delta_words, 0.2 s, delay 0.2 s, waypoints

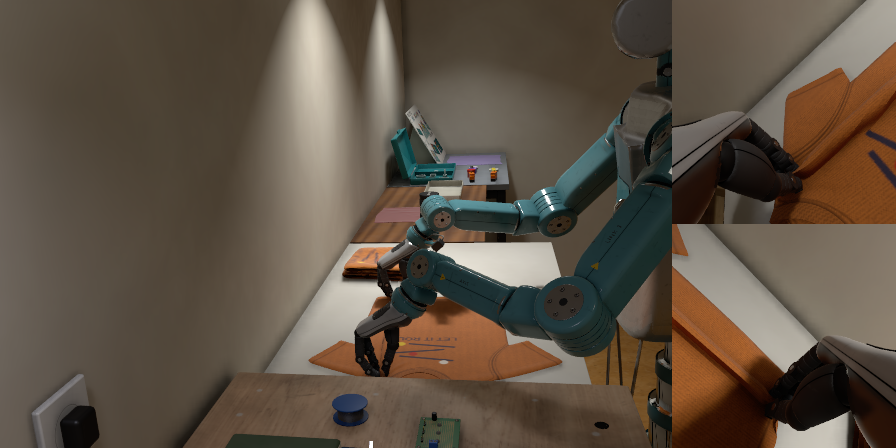R 99 592 1568, -1 100 0, -99 -1 16, 0, tips 15 36 125, 21 50 125, 4 50 125. L 40 593 1193, 0 100 0, 99 0 -16, 0, tips 15 -38 125, 22 -52 126, 4 -51 126. Base. Camera 609, -2 25 97, 100 7 0

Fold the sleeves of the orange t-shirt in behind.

R left 2 up 7 away 1 tipright 1t505541478i497475486m501488493 L left 2 up 7 tipaway 0t505457476i496527485m500513492 B500500500
